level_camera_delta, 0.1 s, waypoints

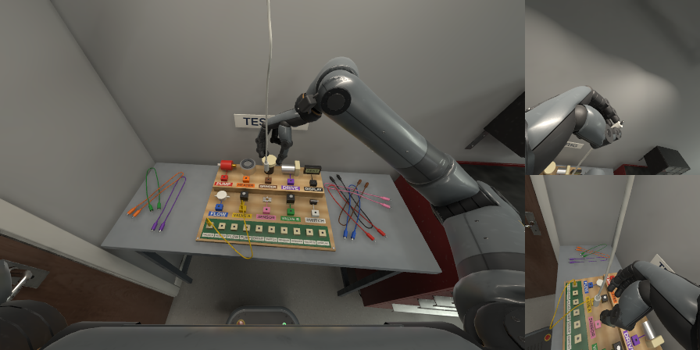R 25 319 350, -15 93 -33, -74 11 67, 37, tips 17 20 124, 26 74 125, 6 73 125, -13 40 67. L 11 -188 348, 93 34 9, 10 0 -100, 7, tips 16 -34 124, 24 -58 124, 6 -58 124, -14 -43 56. Base. Head 0 49. Camera 641, 0 75 66, 100 0 0

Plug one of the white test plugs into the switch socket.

R502499499500500499499t500500500i500500500m500500500r500500499 L500500499500500501493t502487496i500505498m500506497r500501500 B500500500 E499499
